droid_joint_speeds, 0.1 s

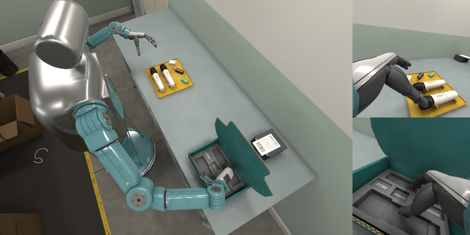R joints 18 57 4 66 93 -64 -26, 480 -522 38, 0 40 -91, 100 6 2, 68, tips 16 6 124, 21 87 126, 4 92 125. L joints -14 44 27 125 87 -53 20, 418 295 165, 16 -75 -64, -98 -7 -16, 96, tips 15 12 123, 21 -106 124, 4 -106 125. Torso joints 283. Base. Camera 244 -615 939, 16 44 -88, 91 -40 -3

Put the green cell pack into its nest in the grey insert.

[-0.07, 0.22, 0.13, 0.31, 0.05, -0.13, 0.33, 0.31, 0.000, 0.000, 0.000, 0.000, 0.000, 0.000, 0.000, 0.000, 0.000, 0.00, 0.00, 0.00, 0.00, 0.00, 0.00, 0.00, 0.00, 0.000, 0.000, 0.000, 0.000, 0.000, 0.000, 0.000, 0.000, 0.000, 0.000, 0.000, 0.000, 0.00]
